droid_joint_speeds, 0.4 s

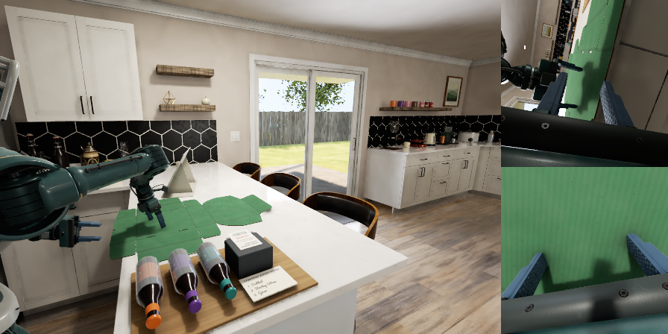R joints 98 8 -119 81 -93 63 -91, 529 -20 17, 25 -6 -97, -23 -97 0, 110. L joints 33 63 -93 134 105 30 -155, 315 57 43, 61 -78 -12, -11 7 -99, 46. Torso joints 453. Base. Camera -129 -878 466, 86 47 -20, 48 -88 -1

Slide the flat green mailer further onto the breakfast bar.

[0.17, 0.06, 0.10, 0.11, 0.11, 0.14, -0.02, 0.37, 0.00, 0.00, 0.00, 0.01, 0.00, 0.01, -0.01, 0.58, 0.001, 0.000, 0.000, 0.000]
